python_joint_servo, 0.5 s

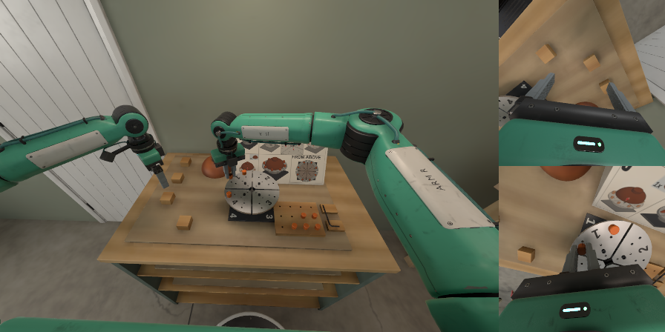R joints 97 3 -101 77 -81 81 44, 603 96 146, 0 1 -100, 48 -88 0, 17. L joints 90 62 -85 109 91 -95 2, 546 342 186, -1 0 -100, 70 71 0, 104. Torso joints 656. Base. Camera 140 6 604, 75 3 -66, 4 -100 0
right.servo_j([1.687, 0.051, -1.757, 1.338, -1.421, 1.414, 0.765])
right.gripper.move(0.017)
left.servo_j([1.564, 1.085, -1.478, 1.899, 1.595, -1.657, 0.040])
left.gripper.move(0.104)
torso.move(0.656)
base.move(0.000, 0.000, 0.000)

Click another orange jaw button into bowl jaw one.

right.servo_j([1.679, 0.052, -1.762, 1.338, -1.427, 1.407, 0.764])
right.gripper.move(0.000)
